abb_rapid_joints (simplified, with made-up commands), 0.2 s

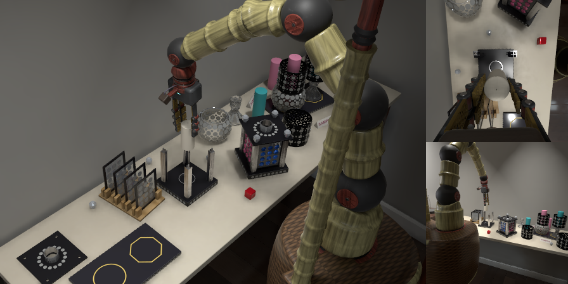R joints -21 12 25 92 -8 51 97, 566 176 1017, 3 -10 -99, -95 -32 0, 42. Torso joints 222. Base. Camera -546 820 2056, 63 -42 -65, -52 -85 5
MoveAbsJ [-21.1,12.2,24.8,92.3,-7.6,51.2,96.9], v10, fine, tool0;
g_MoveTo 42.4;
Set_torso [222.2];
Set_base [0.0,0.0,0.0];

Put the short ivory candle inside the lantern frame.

MoveAbsJ [-21.0,12.8,25.8,92.8,-8.6,49.0,98.0], v100, fine, tool0;
g_MoveTo 33.8;
Set_base [0.2,0.0,0.0];
